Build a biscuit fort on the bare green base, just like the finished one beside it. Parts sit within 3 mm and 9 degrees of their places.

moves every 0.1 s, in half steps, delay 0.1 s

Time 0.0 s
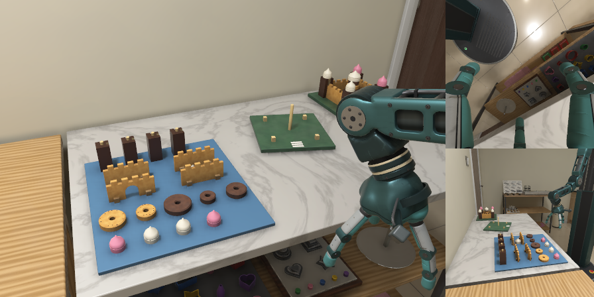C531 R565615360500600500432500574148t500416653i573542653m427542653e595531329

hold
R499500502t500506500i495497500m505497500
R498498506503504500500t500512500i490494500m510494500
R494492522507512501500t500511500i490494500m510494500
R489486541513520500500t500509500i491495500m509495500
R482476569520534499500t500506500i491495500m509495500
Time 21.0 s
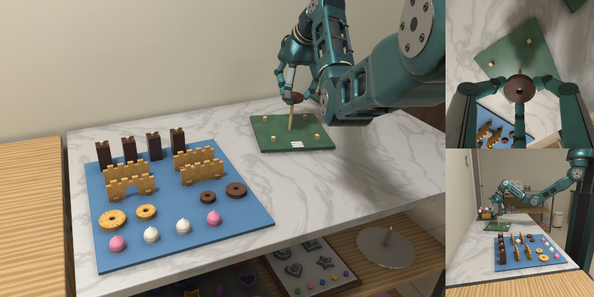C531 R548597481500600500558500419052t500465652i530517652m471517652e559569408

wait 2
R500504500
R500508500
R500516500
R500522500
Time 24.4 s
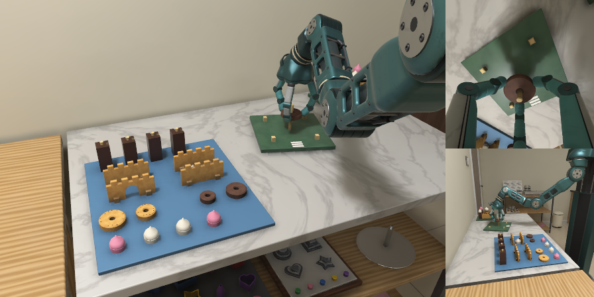C531 R549606482499600500558501419052t500465652i529517652m471517652e559572406

R500456500i490492497m510493497
R500466500i490492497m510493497
R500482500i490492497m510493497
R500492500i490492496m510493497
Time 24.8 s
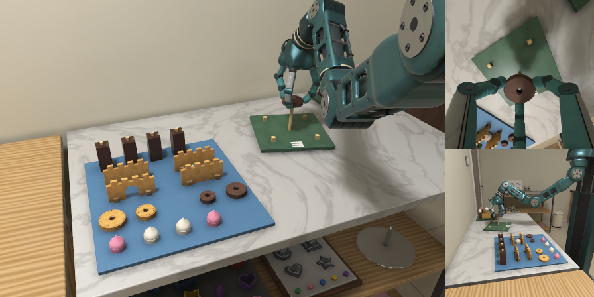C531 R549599481499600500558501419052t500465652i529517652m471517652e559570407

Ri490492496m510493497
Ri490492496m510493496
Ri490492496m510492496
Ri490492496m510492496
Ri490492496m510493497
Ri490492497m510493497
Ri490492497m510493497
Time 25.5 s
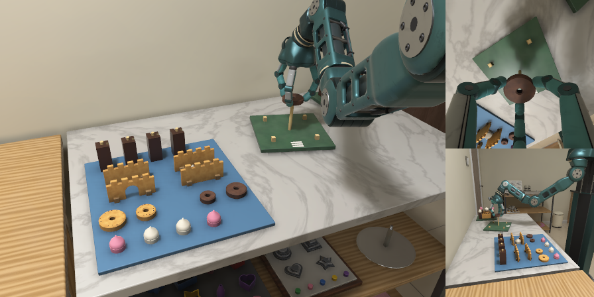C531 R549598481499600500558501419052t500465652i529517652m471517652e559569408

Ri490492497m510492497
R500500500502500501500i490492496m510492497
R500502500i490492496m510492496
R500510500i490492496m510492496
R500516500i490492496m510492496
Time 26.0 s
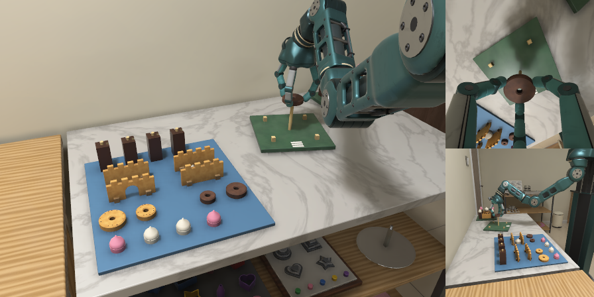C531 R549599482499600501558501419052t500465652i529517652m471517652e559570407

R498522499i490492496m509492496
R498522499i490492497m509492497
R501530498i490492497m509492497
R500536500i490492496m509492497
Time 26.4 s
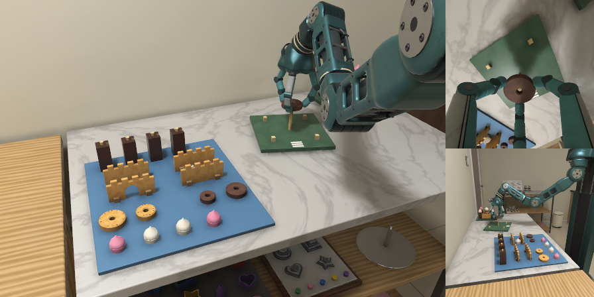C531 R549604481499600501558501419052t500465652i529517652m471517652e559572406

R500542500i490492496m510492497
R500542500i490492496m510492497
R500542500i490492497m510492497
R500536500i490492496m510492496
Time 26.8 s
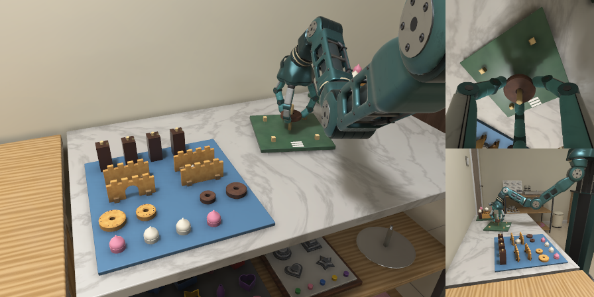C531 R549612481499600500558501419052t500465652i529517652m471517652e559574404

R500532500i490492496m510492496
R498528499502500501500i490492496m510492496
R500522500i490492497m509492497
R500518500i490492497m509492497
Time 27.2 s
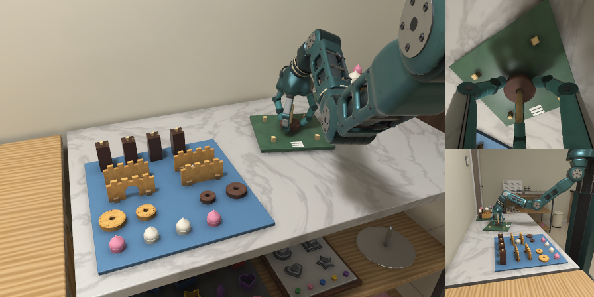C531 R549618481498600501558502419052t500465652i529517652m471517652e559576402

R500512500i490492497m509492497
R500508500i490492496m509492496
Ri490492496m509492496
Ri491492496m509492496
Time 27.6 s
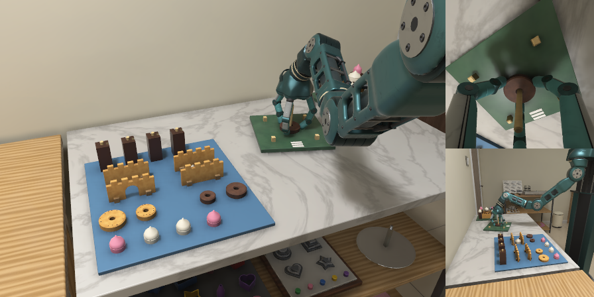C531 R549619481498600501558502419052t500465652i529517652m471517652e559576402

Ri491492497m509492497
Ri491492497m509492497
Ri491492497m509492497
R498498499i491492497m509492497
R498492499i491492497m509492497
R500476500i491492497m509492497
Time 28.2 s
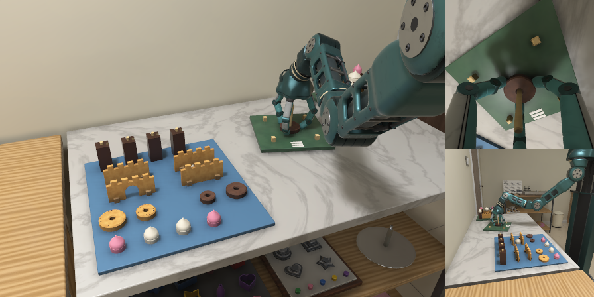C531 R549619481498600501558502419052t500465652i529517652m471517652e559576402

R500460500i491492497m509492497
R500450500i491492497m509492497
R500450500i491492497m509492497
R500450500i491492497m509492497
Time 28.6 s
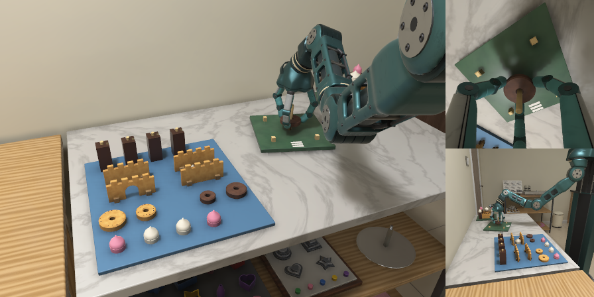C531 R549611481498600501558502419052t500465652i529517652m471517652e559574404

R500452500498500499500i491492497m509492497
R500452500i491492497m509492497
R498456499i491492497m509492497
R500466500i491492497m509492497
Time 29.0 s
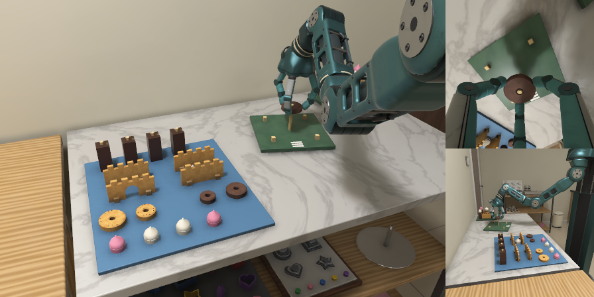C531 R549602481499600501558501419052t500465652i530517652m471517652e559571406

R500480500i491492497m509492497
R500492500i491492497m509492497
Ri491492497m509492497
Ri491492497m509492497
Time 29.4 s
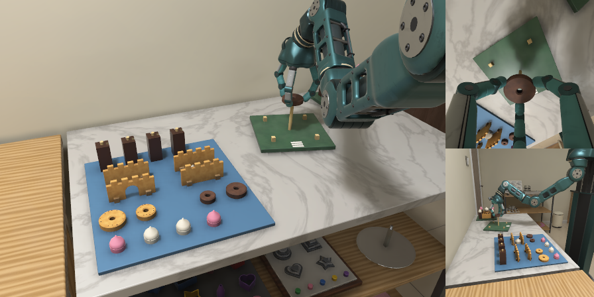C531 R549598481499600501558501419052t500465652i530517652m471517652e559570407

Ri491492497m509492497
Ri491492497m509492497
Ri491492497m509492497
Ri491492497m509492497
Ri491492497m509492497
Rt500509498i491492497m509492497
Ri491492497m509492497
R502502501i491492497m509492497
R502510501i491492497m509492497
R500516500i491492497m509492497
R500520500i491492497m509492497
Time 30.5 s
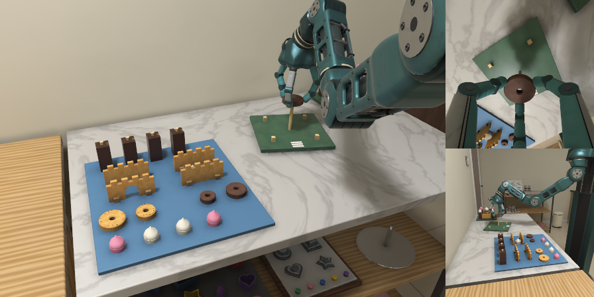C531 R549599481499600501558501419052t500466652i530517652m471517652e559570407

R500522500i491492497m509492497
R501528498i491492497m509492497
R500536500i491492497m509492497
R500542500i491492497m509492497
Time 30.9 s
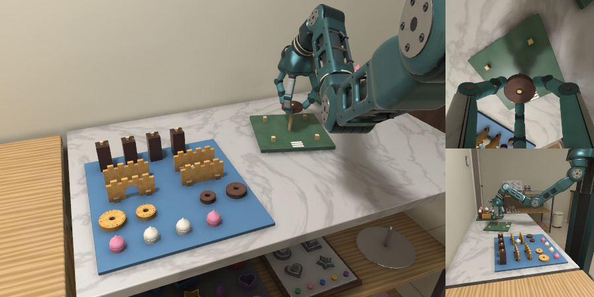C531 R549604481499600501558501419052t500466652i530517652m470517652e559572406

R500544500i491492497m509492497
R498542499i491492497m509492497
R500536500i491492497m509492497
R500532500502500501500i491492497m509492497
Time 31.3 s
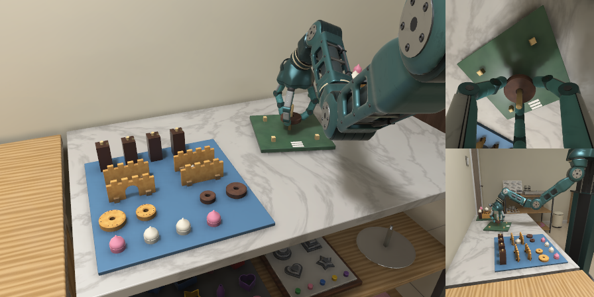C531 R549614481499600500558501419052t500466652i530517652m470517652e559575403

R500526500i491492497m509492497
R500522500i491492497m509492497
R500518500i491492497m509492497
R500512500i491492497m509492497
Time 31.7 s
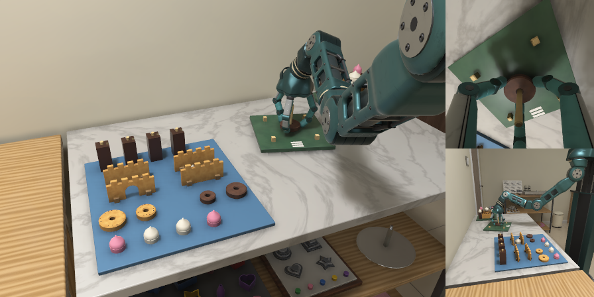C531 R549619481498600501558502419052t500466652i530517652m470517652e560576402

R500508500i491492497m509492497
Ri491492497m509492497
Ri491492497m509492497
Ri491492497m509492497
Ri491492497m509492497
Rt500506498i493494498m507494498
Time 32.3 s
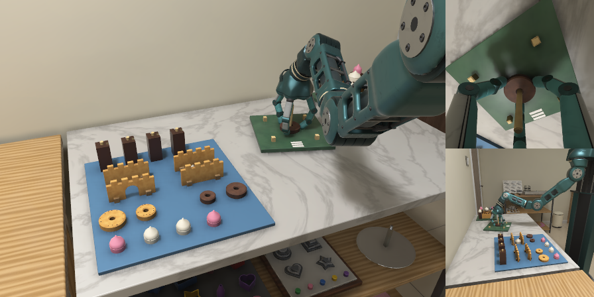C531 R549620482498600501558502419053t500464652i530517652m470517652e559576402

Rt500502499i498498499m502498499
Rt500499500i501500500m499500500
Rt500499500i501501500m499501500
Rt500498500i502501500m498501500
Rt500498500i502501500m498501500
Rt500496500i505503500m495503500
Ri506503501m494503501
Rt500497500i506504501m494504501
Ri506503501m495503501
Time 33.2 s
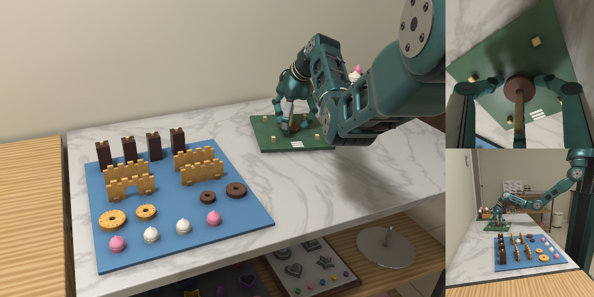C531 R549620482498600501558502419062t500460652i533519652m466519652e559576402

Ri505503501
Ri505503501m496502500
hold
hold
Ri504502502m499501501
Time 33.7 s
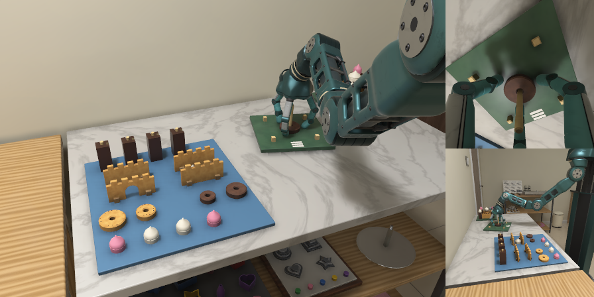C531 R549619482498600501558502419068t500459652i536521652m462522652e559576402

R501498498
R501490498m500500501
R500470500i502501501m502499500
R500446500i498499499m503498499
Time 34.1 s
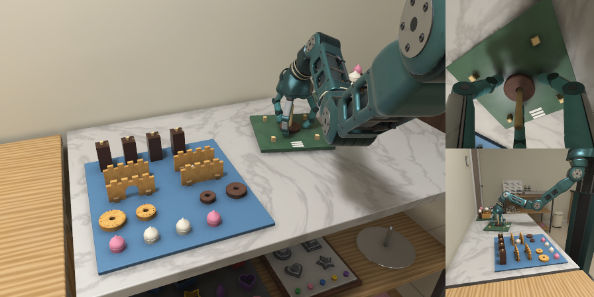C531 R549617481498600501558502419071t500459652i539523654m462522653e559576402

R500424500i497498499
R500418500i497498499
R497428501
R491446499
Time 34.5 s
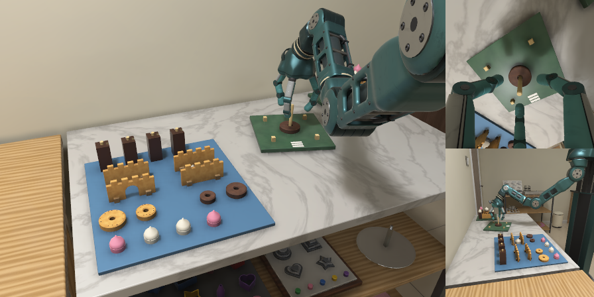C531 R549602481498600502558502419067t500459652i536521653m464521652e560571406

R473470493498494499500
R450486487498490499500
R418498478498484499500
R393500468500478500500
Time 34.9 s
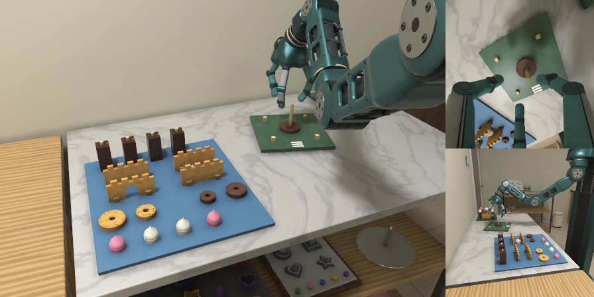C531 R539598479499600501563501422066t500459652i536521653m464521652e555571406

R375502455500474500500
R368500448500472500500
R370500439499472502500
R374500432499472502500
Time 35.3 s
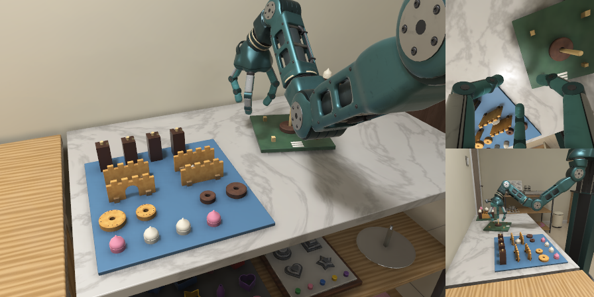C531 R516598470499600501575501434066t500459652i536521653m464521652e545573403

R379498426500472500500
R384498422498470499500
R388500415498470499500
R394500410499472502500
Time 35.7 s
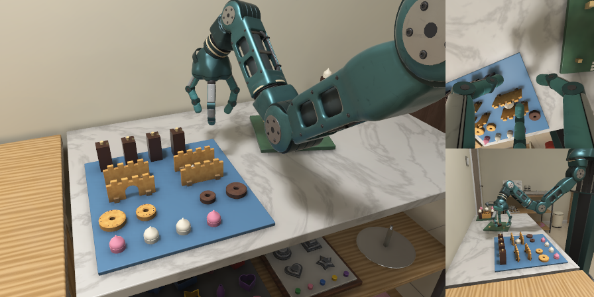C531 R489598453499600500588500453066t500459652i536521653m464521652e530576395

R401500405499472502500
R406500401500472500500
R412500398500472500500
R418498394500472500500
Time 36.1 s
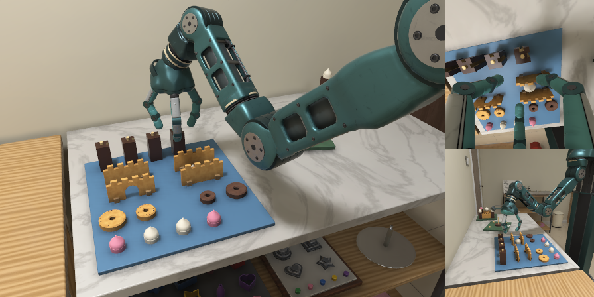C531 R469597433499600500596501472066t500459652i536521653m464521652e520578386

R425498390497470501500
R432500385498470499500
R440504383500472500500
R446514385500472500500
